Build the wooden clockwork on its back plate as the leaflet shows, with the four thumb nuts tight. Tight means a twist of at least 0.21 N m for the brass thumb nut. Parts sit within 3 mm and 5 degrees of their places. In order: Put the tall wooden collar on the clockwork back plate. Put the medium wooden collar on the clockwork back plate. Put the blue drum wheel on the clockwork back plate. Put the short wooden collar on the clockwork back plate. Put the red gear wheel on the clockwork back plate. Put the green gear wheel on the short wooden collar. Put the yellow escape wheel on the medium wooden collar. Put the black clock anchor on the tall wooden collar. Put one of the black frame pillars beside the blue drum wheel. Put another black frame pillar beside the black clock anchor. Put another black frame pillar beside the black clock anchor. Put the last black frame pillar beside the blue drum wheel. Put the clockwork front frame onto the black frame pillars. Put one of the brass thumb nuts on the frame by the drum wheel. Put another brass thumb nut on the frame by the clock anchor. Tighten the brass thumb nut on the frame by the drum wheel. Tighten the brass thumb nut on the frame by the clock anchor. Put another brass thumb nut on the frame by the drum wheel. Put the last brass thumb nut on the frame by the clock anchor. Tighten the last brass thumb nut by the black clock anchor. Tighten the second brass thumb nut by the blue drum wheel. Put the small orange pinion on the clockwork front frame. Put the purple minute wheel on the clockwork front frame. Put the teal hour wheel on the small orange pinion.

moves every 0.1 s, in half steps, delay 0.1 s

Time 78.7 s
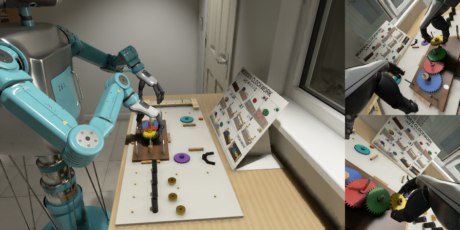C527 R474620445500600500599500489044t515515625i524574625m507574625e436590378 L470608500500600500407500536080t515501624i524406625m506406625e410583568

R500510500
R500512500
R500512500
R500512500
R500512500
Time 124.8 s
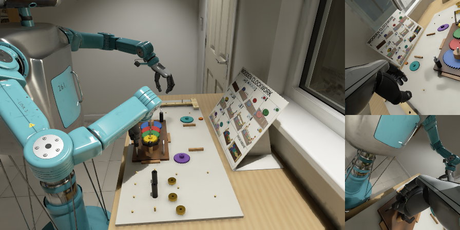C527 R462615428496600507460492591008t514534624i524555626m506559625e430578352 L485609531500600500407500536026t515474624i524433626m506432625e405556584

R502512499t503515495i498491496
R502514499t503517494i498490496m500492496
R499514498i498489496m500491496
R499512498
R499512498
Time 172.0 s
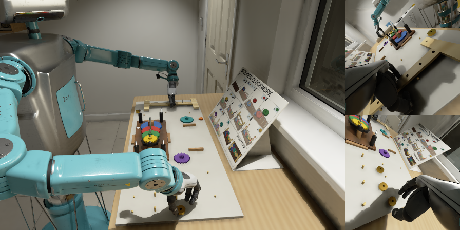C527 R503629364500600500572500569040t515520624i524574625m507574626e418569332 L494640551500600500493500600025t516481606i516425608m507457574e429577563

Li500501500
hold
hold
Lt500496500i500504500
Li500505500
Li501505500
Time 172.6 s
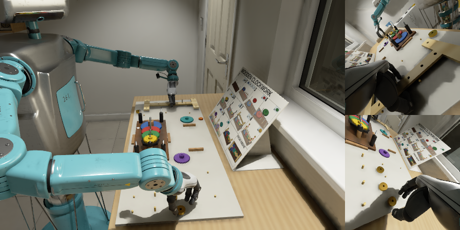C527 R503629364500600500572500569040t515520624i524574625m507574626e418569332 L494639550500600500493500600023t516480606i516427608m507457574e429577564

Li501505500
Lt501497500i501505500
Li501505500
Lt500497500i500505500
Lt500497500i500502500
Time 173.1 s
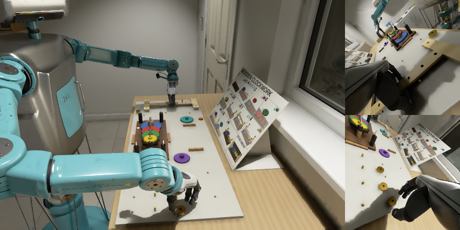C527 R503629364500600500572500569040t515520624i524574625m507574626e418569332 L494639550500600500493500600013t517475606i518435608m507457574e429577564

Lt500500499i500501499
Lt500497499i500503498m500500497
L500500500t500495498i501506497
Lm500500497
Lt500494498i501508497m500500497
Lm500500497
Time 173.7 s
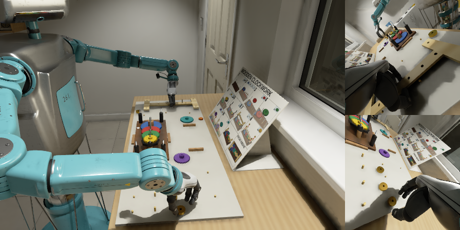C527 R503629364500600500572500569040t515520624i524574625m507574626e418569332 L494639550500600500493500600011t517472606i518436607m507457571e429577564

Lm500500497
Lm500500497
hold
Lm500500497
hold
Lt501496498m500500497
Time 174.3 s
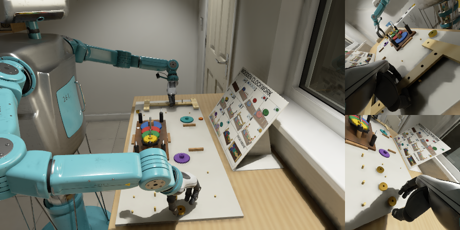C527 R503629364500600500572500569040t515520624i524574625m507574626e418569332 L494639550500600500493500600010t517472606i518436608m507456566e429577564

L500498500
L500492500
L500482500m500499499
L499470498500498500500
L499458491500494500500
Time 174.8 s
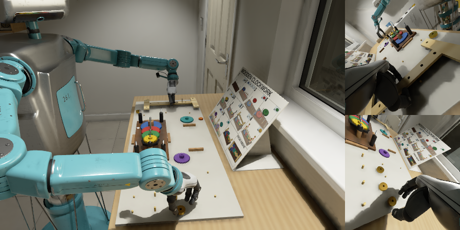C527 R503629364500600500572500569040t515520624i524574625m507574626e418569332 L494637550500600500493500600011t518472607i518436608m507456563e428575566

L496450481500486500500
L493448470500478500500
L489454461498470501500
L488462452497466500500
L486468443500464500500
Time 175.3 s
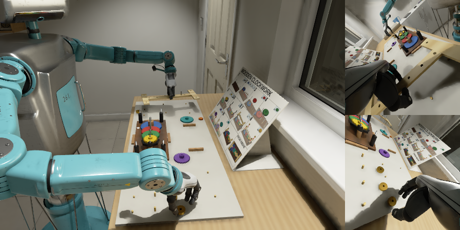C527 R503629364500600500572500569040t515520624i524574625m507574626e418569332 L492624542500600500474500597011t518472607i518436608m507455563e419572575

L485470437500464500500e473482524
L483474431497464500500
L481476425497464500500
L480480421498464501500
L482480417498464501500
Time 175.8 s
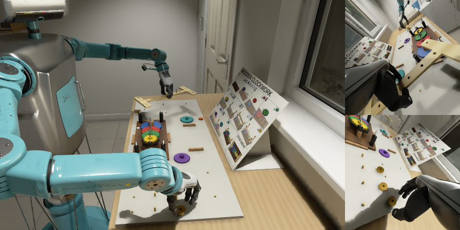C527 R503629364500600500572500569040t515520624i524574625m507574626e418569332 L488617524500600501443500583011t518472607i518436608m507455563e414569579

L481484415497464500500
L480486414497464500500t499495497
L480488414498464501500
L480492414500464500500
L479494416500464500500
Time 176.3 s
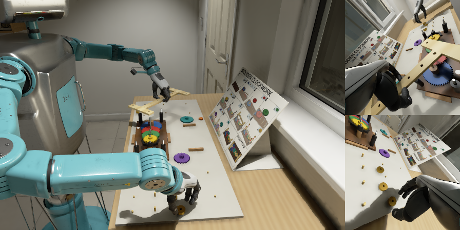C527 R503629364500600500572500569040t515520624i524574625m507574626e418569332 L483614503500600500422500562011t517471606i518436608m507455563e419570576

L481496418500464500500
L483498421500464500500e557516435
L484498426500464500500e555514429
L484498430499464498500e550516425
L483502436500464500500
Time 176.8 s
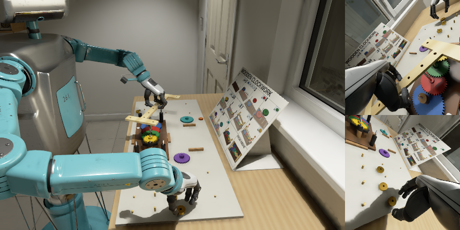C527 R503629364500600500572500569040t515520624i524574625m507574626e418569332 L477613482500600500406500533011t517471606i518436608m507455563e433575560

L486506443500464500500
L489506451500466500500
L491506460500470500500
L492506469500478500500
L493508480500486500500
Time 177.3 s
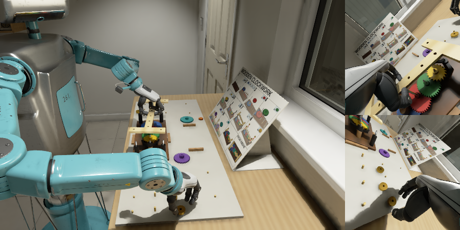C527 R503629364500600500572500569040t515520624i524574625m507574626e418569332 L474614467500600500400500501011t517471606i518436608m507455563e442580539

L496508488500490500500
hold
hold
hold
hold
hold
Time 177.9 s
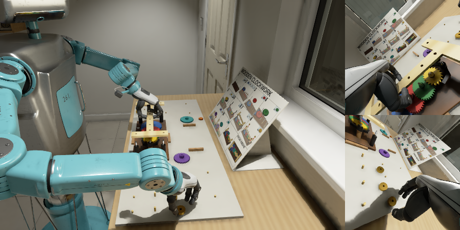C527 R503629364500600500572500569040t515520624i524574625m507574626e418569332 L473615464500600500400500493011t517471606i518436608m507455563e443582534

hold
R498504504
R497506507 L500500500
R497508507
R497508507 L500502497500502497500
R497508507 L499502496
R496508505 L499502496
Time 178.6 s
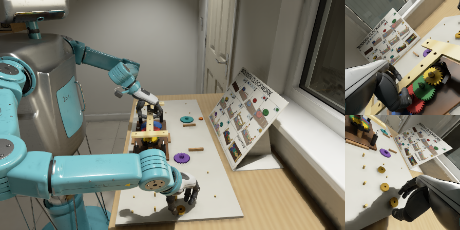C527 R502631365500600500572500569040t515520624i524574625m507574626e418569332 L473616464501600500400501494011t517471606i518436608m507455563e443582534

R498508504 L499506498
R500508503 L500508500
R498510501 L500508500
R498510501 L500508500
R500510500 L500506500
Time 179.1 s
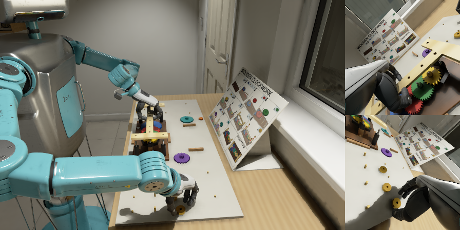C527 R502633366500600500572500569040t515520624i524574625m507574626e418570332 L473617463502600500400502494011t517471606i518436608m507455563e442583534

R500510500 L500506500
R500510500 L500510500
R500508500 L500510500
L500506500
hold
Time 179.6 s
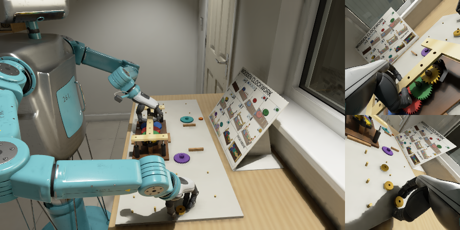C527 R502636366500600500572500569040t515520624i524574625m507574626e418571332 L473619463502600500400502494011t517471606i518436608m507455563e442584534

R500500500
hold
hold
hold
L500500500504502499500
L500500500506502498500t499496498
